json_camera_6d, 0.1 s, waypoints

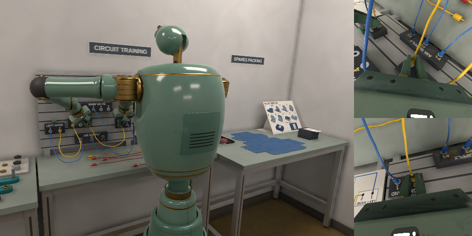R -351 43 1510, -30 72 63, -86 8 -51, 12. L -514 40 1403, 14 55 82, -74 62 -28, 12. Base. Camera 523, 5 -98 -20
{"right": {"position": [-0.351, 0.043, 1.510], "rotation": [0.419, 0.691, -0.588, -0.856, 0.084, -0.511], "gripper": 0.012}, "left": {"position": [-0.514, 0.040, 1.403], "rotation": [0.662, 0.566, -0.492, -0.736, 0.616, -0.281], "gripper": 0.012}, "base": [0.000, 0.000, 0.000]}

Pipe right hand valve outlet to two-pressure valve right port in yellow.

{"right": {"position": [-0.351, 0.043, 1.510], "rotation": [0.422, 0.677, -0.603, -0.859, 0.086, -0.504], "gripper": 0.000}, "left": {"position": [-0.522, 0.038, 1.415], "rotation": [0.673, 0.556, -0.488, -0.727, 0.619, -0.297], "gripper": 0.000}, "base": [0.000, 0.000, -0.001]}
